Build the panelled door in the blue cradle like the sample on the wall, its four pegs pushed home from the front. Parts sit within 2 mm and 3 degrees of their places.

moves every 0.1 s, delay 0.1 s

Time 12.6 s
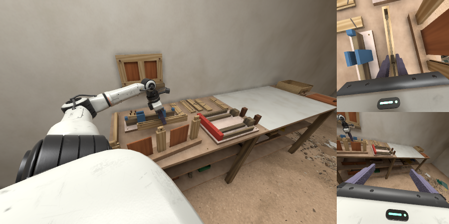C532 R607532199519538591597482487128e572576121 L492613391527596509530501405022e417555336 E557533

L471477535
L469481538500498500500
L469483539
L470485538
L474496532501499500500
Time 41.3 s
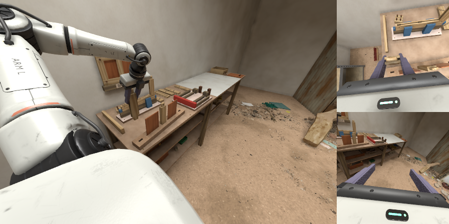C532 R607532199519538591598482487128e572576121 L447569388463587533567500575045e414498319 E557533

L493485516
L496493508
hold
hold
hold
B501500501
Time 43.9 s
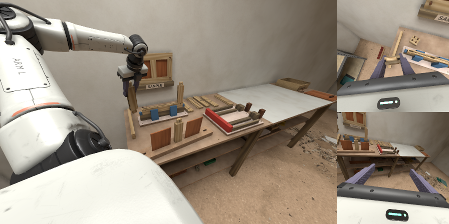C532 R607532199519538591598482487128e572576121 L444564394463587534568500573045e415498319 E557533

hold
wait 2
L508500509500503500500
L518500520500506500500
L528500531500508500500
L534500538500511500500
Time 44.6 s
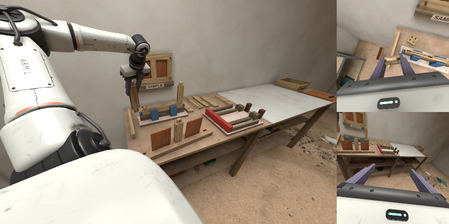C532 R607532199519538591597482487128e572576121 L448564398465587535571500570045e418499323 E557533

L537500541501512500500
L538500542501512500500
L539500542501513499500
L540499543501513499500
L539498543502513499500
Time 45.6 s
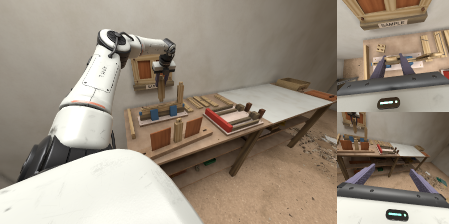C532 R607532199519538591597482487128e571576121 L486568438481587546593500537045e458508344 E557533

L501512500
hold
L500500500
hold
hold
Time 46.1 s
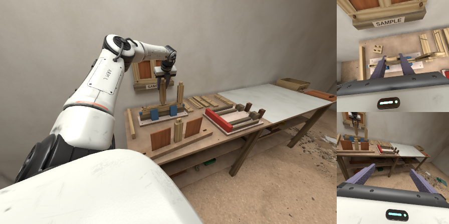C532 R607532199519538591597482487128e572576121 L487574440482586547594500535045e459510345 E557533

L501503500
L500507500500500499500
L500510500499500499500
L499510500
L499509500
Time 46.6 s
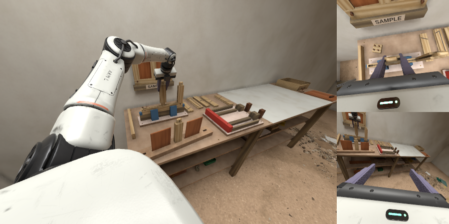C532 R607532199519538591597482487128e572576121 L487578440483587546594500535045e459511345 E557533

L499510500
L499516500
L499521501498500500500
L498522501
L498521500
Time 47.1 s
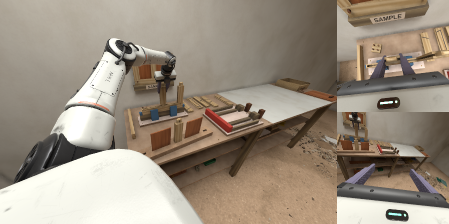C532 R607532199519537591597482487128e572576121 L487581441483587546594500535045e459512346 E557533

L498520500498500500500
L497519500
L497518500
L497518500497499500500
hold
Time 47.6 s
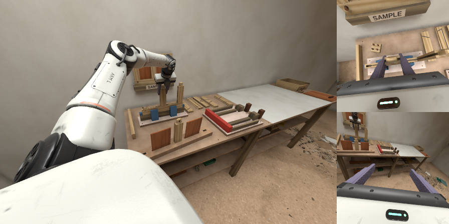C532 R607532199519537591597482487128e572577122 L487583441483587547594500535045e459514348 E557533

hold
L497513500498499500500
L498509500
L499505500499500500500
L500502499500500500513
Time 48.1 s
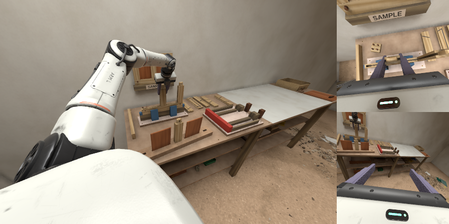C532 R607532199519537591597482487128e572576121 L487583441483587546594500535045e459513347 E557533

hold
hold
hold
L500501500
hold
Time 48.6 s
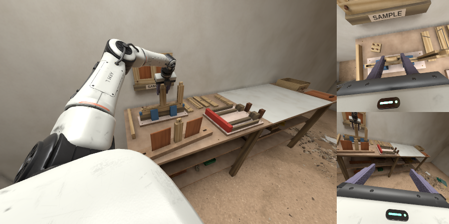C532 R607532199519538591597482487128e572576121 L487584440483587547594500535058e459513346 E557533

L501498499
L502491495
L503483491
L505476487
L505473485
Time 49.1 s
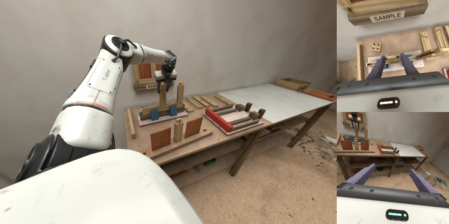C532 R607532199519538591597482487128e572576121 L488579437483587547594500535058e457510345 E557533

L506472485e493488493
L506472485
L505472485
L505472484
L505474478499498500500
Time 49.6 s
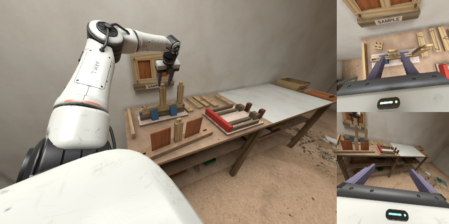C532 R607532199519538591598482487128e572576121 L491563429483587547594499535058e454503341 E557533

L503478471499496500500
L497492462499494500500
L491507456499491500500
L490515455499490499500
L491515458498490499500e480498494
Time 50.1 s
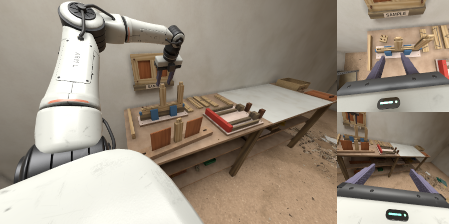C532 R607532199519538591598482487128e572576121 L490558410479587544589499545058e446495335 E557533

L492512467498492500500
L495509477498494500500
L498505488499497500500
L499502496
hold
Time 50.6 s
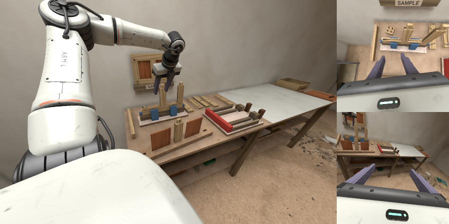C532 R607532199519538591598482487128e572576121 L487563397475588541584499554058e439494332 E557533

hold
B499500499
B497500491
B492500475
L501499499 B486501458
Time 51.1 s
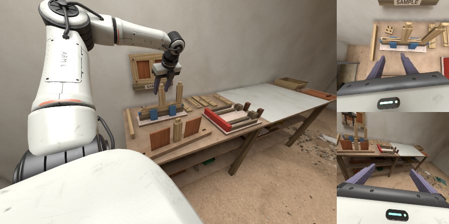C533 R607532199519538591598482487128e573576122 L487563397475588540584499554058e438495332 E557533

R499500497 B482501445
L501499499 B480501438
B479501436
B480501439
B483501448
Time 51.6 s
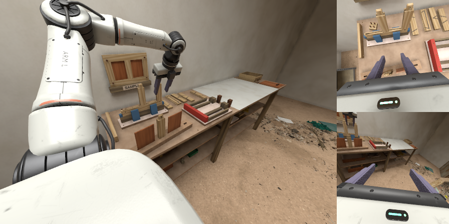C532 R607532198519537591598482487128e575577124 L488563397475588540584500554058e438494332 E557533

B488501462
R501500502 L499501501 B494500480
hold
R501500502 L499501501
hold
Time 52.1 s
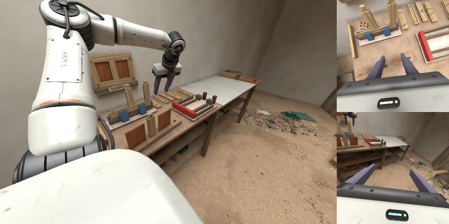C532 R607532199519537591597482487128e571577121 L487563397475588540584500554058e440494332 E557533

hold
hold
hold
L498503490500498500500
L495507479500495500500
L493510467499493500500
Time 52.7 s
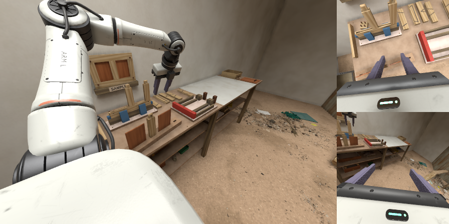C532 R607532199519538591598482487128e572576121 L487563395474588540584499555058e439494332 E557533

L492513459499491499500
L491514455499490499500
L490516456498490500500
L492523469498492500500
L494529485
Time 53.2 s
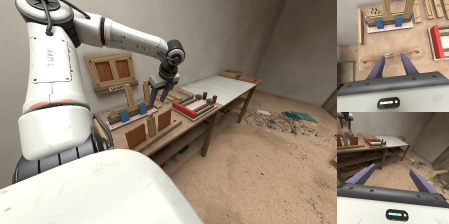C532 R607532199519538591598482487128e572576121 L483569376470589535575499566058e433493328 E557533

L494527498
L494520504499499500500
L497511503
hold
L500500500
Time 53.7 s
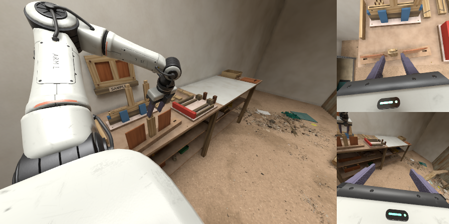C532 R607532199519538591597482487128e572576121 L479582371468589532571500571058e433496331 E557533

hold
L499501501
L497508503
L495515506
L493520507
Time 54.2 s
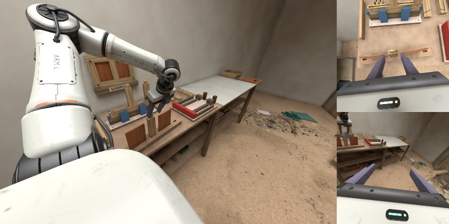C532 R607532199519538591598482487128e572576121 L478584372468589532571500571058e432497331 E557533

L492521508
L492522508
L492522508
L492522508
L492522508
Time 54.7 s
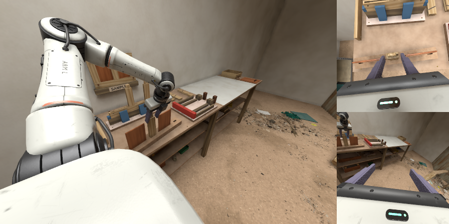C532 R607532199519538591598482487128e572576121 L474596376468589532571500571058e432502334 E557533

L493519507
L494516506
L497509503
L499503501
hold
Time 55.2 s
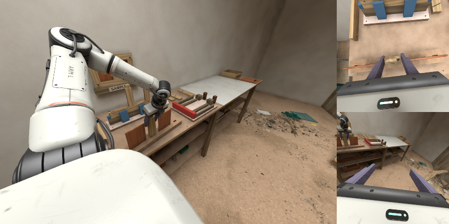C532 R607532199519538591598482487128e572576121 L471604379468589532571500571058e431506337 E557533

L500499500500501500460
L500500500500501500460
L500500500500500500460
hold
L501500500500500500490
L500500500500500500490
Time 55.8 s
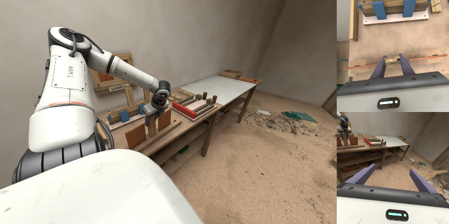C532 R607532199519538591598482487128e572576121 L471604379468589532571500570045e431506337 E557533

L500498500500500500490
L500490500
L500480500
L500474499
L499471500
L493469504
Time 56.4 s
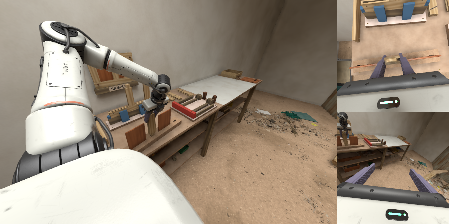C532 R607532199519538591598482487128e572576121 L471599379468589532571500570045e430503334 E557533

L483467509
L469473516500501500500
L458481521
L453486524500502500500
L452486525
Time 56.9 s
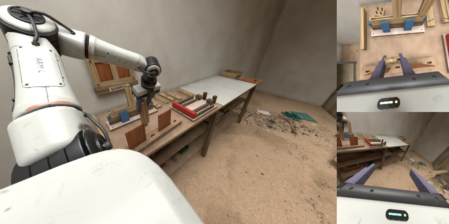C532 R607532199519537591598482487128e572576121 L459582386469589532572500569045e420498325 E557533

L452485524501502501500
L452485524
L452486524501502501500
L452486525
L453485525500502500500
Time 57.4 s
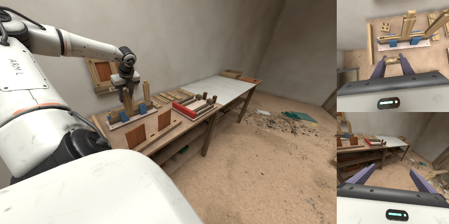C532 R607532199519537591598482487128e572576121 L435575398470589534574500567045e411498316 E557533

L453485524
L453486524500502501500
L454488524
L461496521501501500500
L469507516501501500500
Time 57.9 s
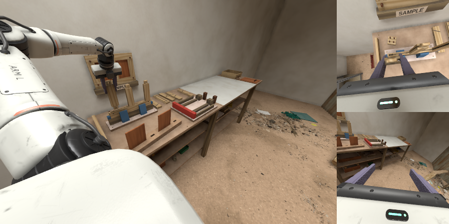C532 R607532199519537591598482487128e572576121 L407567413471590534577500564045e408503317 E557533

L483517509
L495520503
L501514500
hold
hold
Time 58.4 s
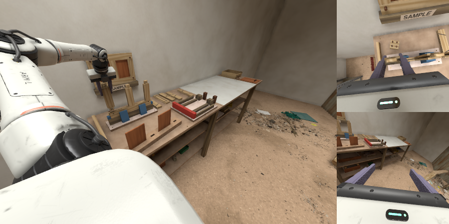C532 R607532199519538591598482487128e572576121 L398574417472589535577500564045e407508319 E557533

hold
L500503500
L499507499
L500510499
L500509500
L501509500499501500500
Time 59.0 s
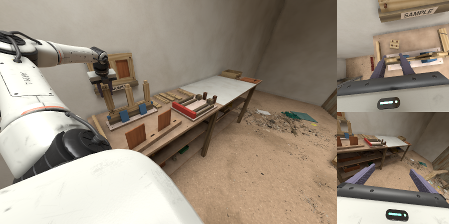C532 R607532199519538591597482487128e572576121 L398577417472589535577500564045e407508319 E557533

L501510500
L501515500
L501520500
L501522500
L501521500
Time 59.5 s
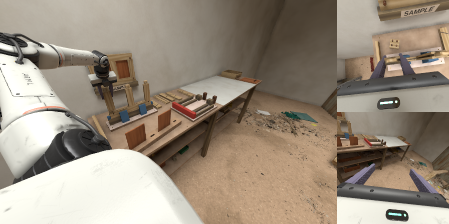C532 R607532199519537591598482487128e571577121 L398580418472589536578499563045e406509320 E557533

L502521500498500499500
L502520501497500499500
hold
hold
hold
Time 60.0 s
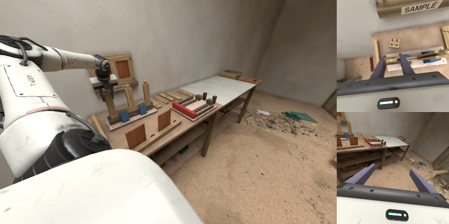C532 R607532199519537591598482487128e571577122 L398584418472589535577500563045e406510322 E557533

L501509500498500500500
L500503500499500500513
L500501500
L500501500500500500500
hold
hold
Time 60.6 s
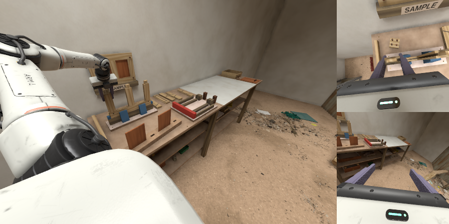C532 R607532199519538591597482487128e572576121 L398583417472589535577500563049e407509320 E557533

hold
L501498499
L504489496
L506479492e498492492
L508473489e497490489
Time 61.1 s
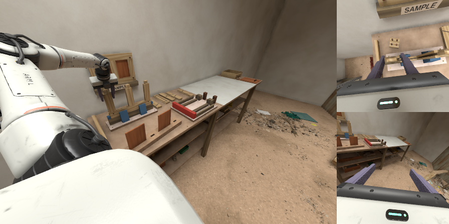C532 R607532199519538591597482487128e572576121 L399583417471589535577500563058e407508319 E557533

L510469488
L511468487
L511469487
L510468487
L512469487499501500472
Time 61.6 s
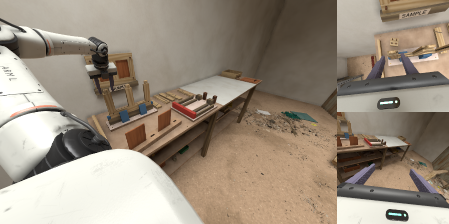C532 R607532199519538591597482487128e572576121 L404565410471589536577500563058e406501313 E557533

L520479488500507500500
L529492489501513500500
L533503490501517500500
L534510492501519500500
L533513493501519500500
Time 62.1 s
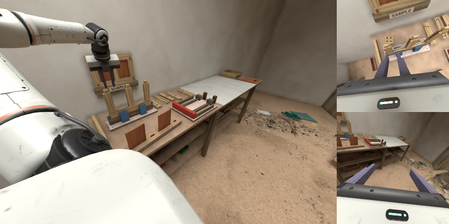C532 R607532199519538591597482487128e572576121 L417557403477588541587500549030e405497306 E557533

L533513493501519500500
L534513492501519500500
L534512492501519500500
L534512492501518500500
L534513492501518500500
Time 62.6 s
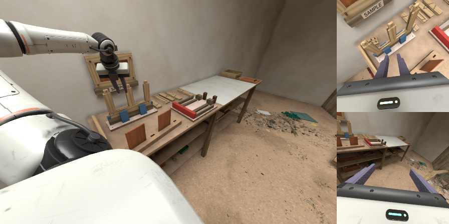C532 R607532199519538591598482487128e572576121 L435564399493587549599500515030e401501302 E557533

L535513491502519500500e493513502
L534512491502519500500
L534512491501519500500
L534512491501519500500
L534513491501519500500
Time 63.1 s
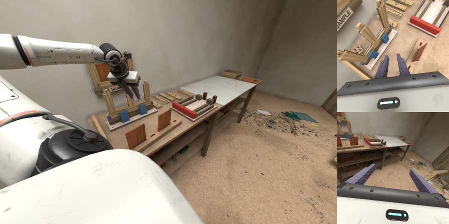C532 R607532199519538591597482487128e572576121 L454570394510586551598501480030e398506304 E557533

L534513491501519500500
L534512490501519500500
L534512490501519500500
L534512490501519500500
L533513491502518500500
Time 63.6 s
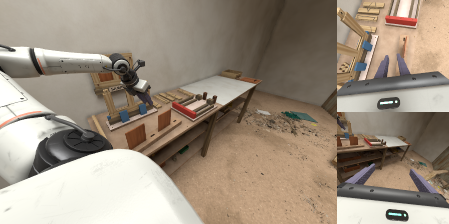C532 R607532199519538591598482487128e572576121 L472577389527585546584502447030e398512309 E557533

L530519497501514500500
L526525503500509500500
L518525508500504500500
L510520509
L504511505
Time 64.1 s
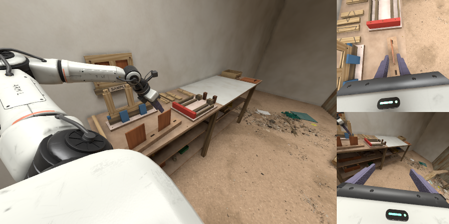C532 R607532199519538591598482487128e572576121 L487588388536584540571504429030e402517319 E557533

hold
L500500500
hold
L501501501
L503507504
L506514507
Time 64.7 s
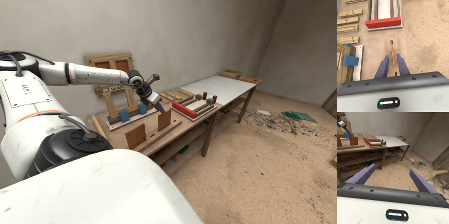C532 R607532199519538591597482487128e572576121 L488591389536584540571504429030e403518321 E557533

L508518509
L508519510
L508520510
L509520510501501499500
L508518509
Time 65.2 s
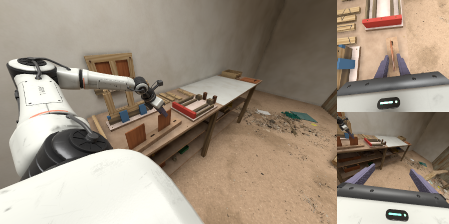C532 R607532199519538591598482487128e572576121 L492600394536584540571503429030e407523328 E557533

L506514507
L504508504
hold
hold
L500499500500500500470
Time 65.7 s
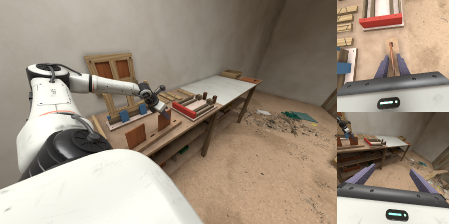C532 R607532199519538591598482487128e572576121 L495607397537584540570503429030e410527331 E557533

hold
L500500500
hold
hold
hold
L500498500
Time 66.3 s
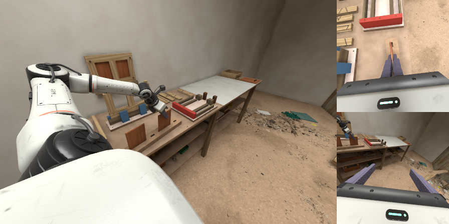C532 R607532199519538591597482487128e572576121 L495607397537584540570503429006e410526331 E557533

L500491500
L500481500
L500476500
L500474500e496500496
L500469500
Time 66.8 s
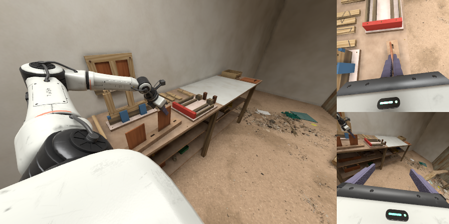C532 R607532199519538591597482487128e572576121 L495600397537584540570503429005e409525330 E557533

L500462500
L500455500
L500450500
L500449500
L501449499
